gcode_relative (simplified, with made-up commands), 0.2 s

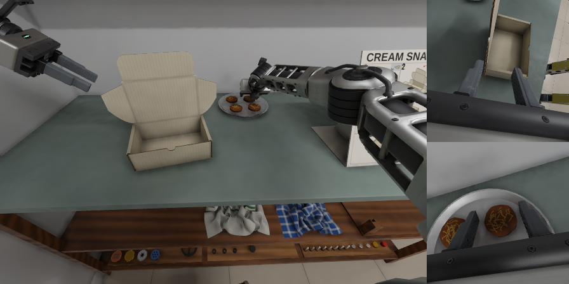R 757 -340 34, 72 -20 -67, -26 -96 0, 63. L 559 178 218, 1 -74 -67, -100 -1 0, 45. Base. Camera 122 -19 366, 72 -17 -67, -23 -97 0

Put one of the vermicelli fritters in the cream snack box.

T1 G91 G1 X1.7 Y0.0 Z-10.6 A0.0 B0.2 C0.0 S63.4
